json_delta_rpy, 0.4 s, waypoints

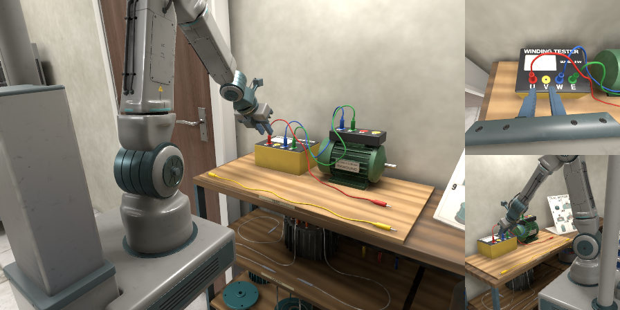R 552 21 157, 67 -5 -74, -1 -100 6, 22. Camera -292 -500 406, 74 59 -31, 61 -79 -6

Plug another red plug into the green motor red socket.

{"arm": {"position": {"x": -11.8, "y": -22.8, "z": 7.5}, "rotation": {"roll": -4.2, "pitch": 4.9, "yaw": 4.3}}}
